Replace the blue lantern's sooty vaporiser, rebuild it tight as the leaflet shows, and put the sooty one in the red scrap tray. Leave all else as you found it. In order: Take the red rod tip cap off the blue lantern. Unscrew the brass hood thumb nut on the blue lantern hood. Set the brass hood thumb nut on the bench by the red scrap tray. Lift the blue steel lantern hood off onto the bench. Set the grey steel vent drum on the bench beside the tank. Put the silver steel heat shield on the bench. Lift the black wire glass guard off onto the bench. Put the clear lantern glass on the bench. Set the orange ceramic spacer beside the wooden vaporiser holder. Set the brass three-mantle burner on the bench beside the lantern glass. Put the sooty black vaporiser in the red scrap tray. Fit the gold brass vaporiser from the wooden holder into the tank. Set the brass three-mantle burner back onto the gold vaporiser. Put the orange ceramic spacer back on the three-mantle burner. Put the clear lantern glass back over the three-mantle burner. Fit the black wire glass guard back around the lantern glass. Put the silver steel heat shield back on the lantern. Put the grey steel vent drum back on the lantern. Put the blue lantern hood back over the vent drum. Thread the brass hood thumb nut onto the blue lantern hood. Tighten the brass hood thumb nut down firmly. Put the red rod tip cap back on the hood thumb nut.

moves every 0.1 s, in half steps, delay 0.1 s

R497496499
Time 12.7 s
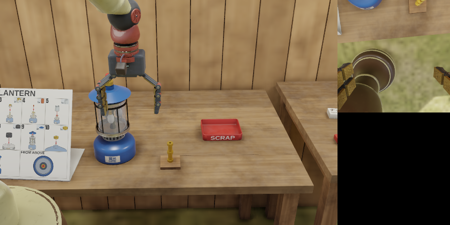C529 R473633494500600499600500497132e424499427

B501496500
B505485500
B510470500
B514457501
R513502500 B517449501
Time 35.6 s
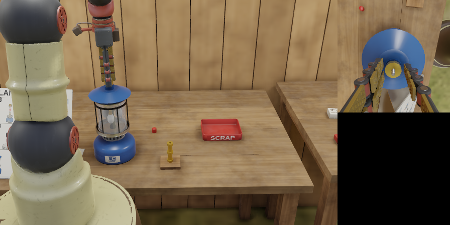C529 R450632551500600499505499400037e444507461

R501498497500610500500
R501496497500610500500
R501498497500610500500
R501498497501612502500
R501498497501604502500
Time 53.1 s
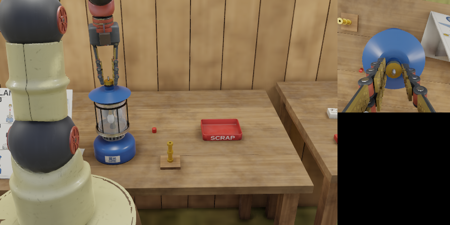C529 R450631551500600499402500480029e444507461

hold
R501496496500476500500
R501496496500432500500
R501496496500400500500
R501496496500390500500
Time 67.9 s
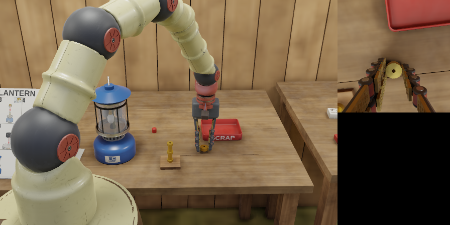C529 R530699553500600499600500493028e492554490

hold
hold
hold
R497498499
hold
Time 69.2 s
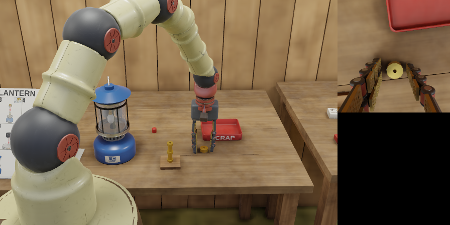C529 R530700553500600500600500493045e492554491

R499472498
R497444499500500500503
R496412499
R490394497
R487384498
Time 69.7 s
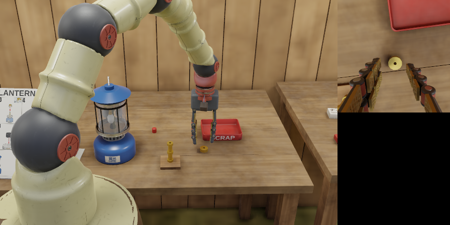C529 R529688553500600500600500493048e490547488

R480384498
R470388498
R461388499
R451392498
R442396497
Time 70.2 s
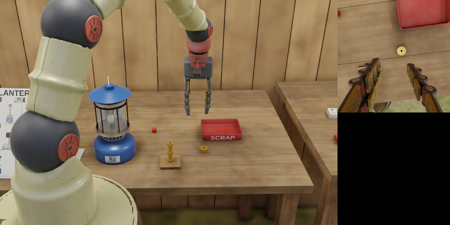C529 R522658553500600501600500493048e481529478

R431404497
R423410497
R414422496
R405430495
R397440496
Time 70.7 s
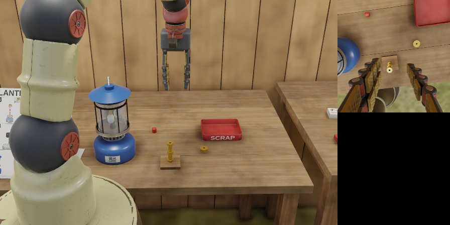C529 R503635552501600501600499493048e468515468

R393448497
R391458496
R388466495
R386474495
R386480495
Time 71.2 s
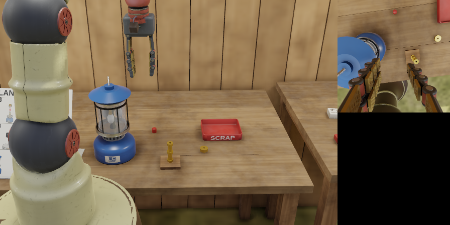C529 R475624552501600500600499493048e454507460

R394488495
R408492496
R434496498
R457496498
R482498496
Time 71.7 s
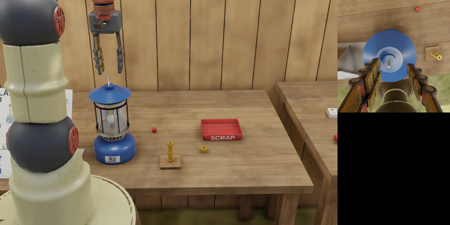C529 R451622551501600500600499493048e445505457

hold
R501498497
hold
hold
hold
R503498497
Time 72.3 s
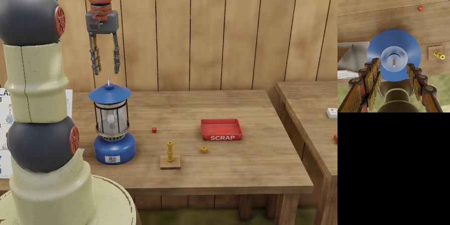C529 R449622551500600500600500493048e444504457

R505498496
hold
hold
hold
R502516499
R502536499
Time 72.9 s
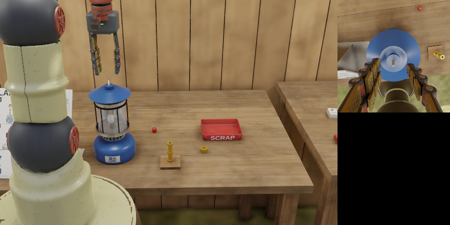C529 R450622551500600500600500493048e444504457

R501550497
R501550497
R501538497
R501522497
R501508497
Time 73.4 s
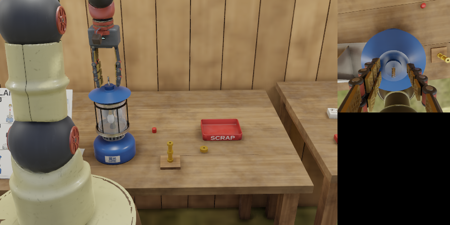C529 R450634551500600499600500493048e444508462

hold
hold
R502496499500500500473
Re501492515
R501496497
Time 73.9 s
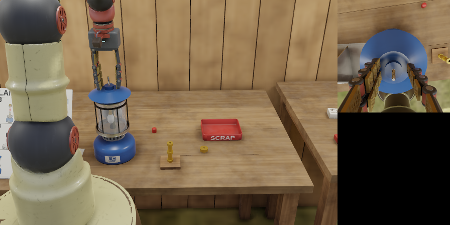C529 R450635551500600500600500493048e444509463

hold
hold
hold
hold
hold
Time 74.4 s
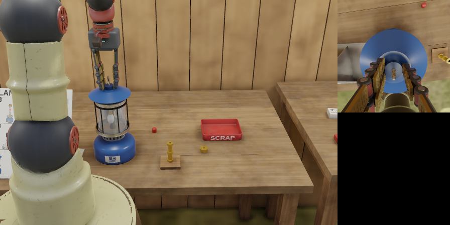C529 R450635551500600500600500493030e444508463

hold
hold
hold
hold
R501482497
R501466497
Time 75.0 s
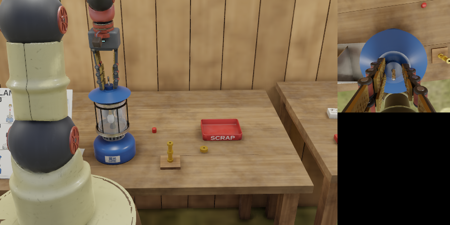C529 R450635551500600499600500493030e444508463

R502444499
R503434497
R503432497
R501442497
R502458499
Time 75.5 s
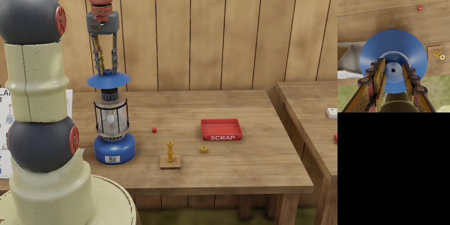C529 R450621551500600500600500493030e444504457

R501474497
R501486497
hold
hold
hold
R492482507
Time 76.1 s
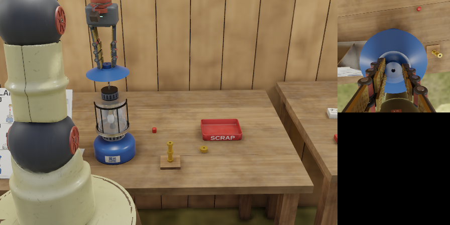C529 R450616551500600500600500493030e444503455

R480470522
R456474545
R437492562
R426506574
R425514577
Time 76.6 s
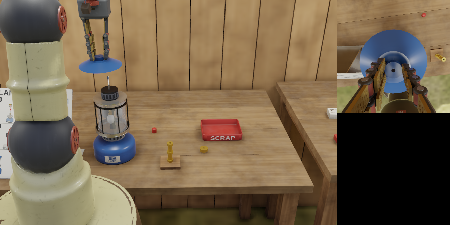C529 R441612560501600499600499493030e441505462

R428522572
R433530568
R436542565
R439554562
R443566556
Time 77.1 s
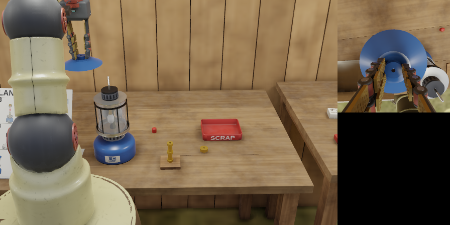C529 R421620580501600499600499493030e433518481

R450574551
R458582544
R465588538
R470594530
R476598523
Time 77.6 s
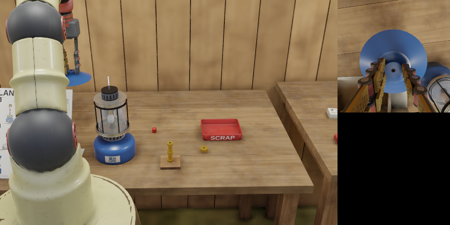C529 R408642594501600499600499493030e426535497

R481600519
R486602515
R493604509
R496604506
R499600503
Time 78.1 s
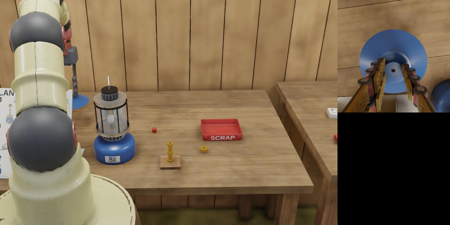C529 R402670599501600499600499493030e421553507

R500592500503500501500
R504574499
R504552499
R505532496
R503516497503500501517
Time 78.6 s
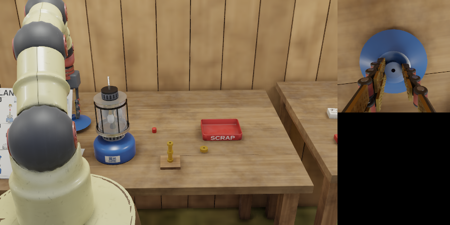C529 R401693600501600499600499493030e420567512

R503506497
R503498497500500500500
hold
hold
hold
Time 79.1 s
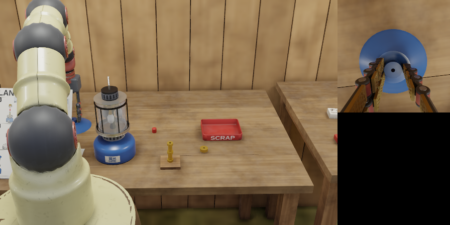C529 R402696600500600500600500493039e420569512

R501496497
hold
hold
R501472497
R503446497500500500524
R505412496
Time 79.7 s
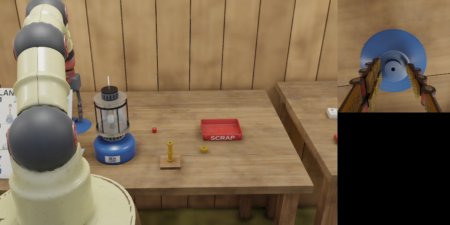C529 R401693600500600500600500493047e420568512

R507396491
R509384490
R516384484
R522386478
R528390471
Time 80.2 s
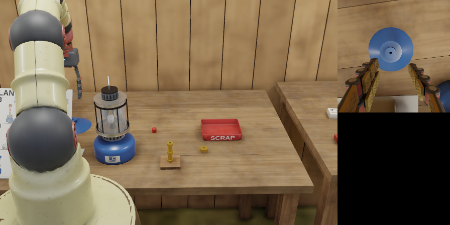C529 R404665598500600501600500493059e422550505

R534394463
R540398458
R550406449
R558414442
R564424435
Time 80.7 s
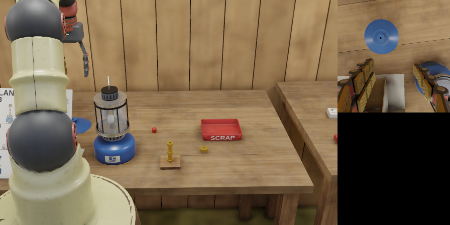C529 R414639587500600501600500493071e428530492

R569434429
R573446424
R577458422
R578468420
R580474419
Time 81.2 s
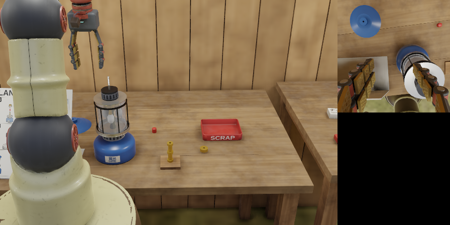C529 R433625568500600501600500493071e437513473

R575484423
R565490433
R549494451
R531496468
R516500484
